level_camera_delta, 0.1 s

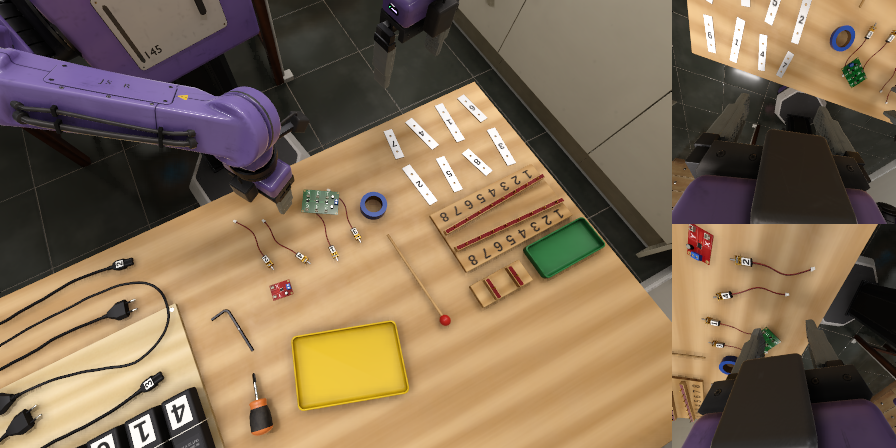R -135 538 241, -6 100 2, -84 -6 54, 60. L 101 407 411, 0 100 0, -80 0 -59, 94. Camera 634, -3 95 33, 100 3 0

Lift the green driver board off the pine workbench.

R522517508498541502500 L500500500
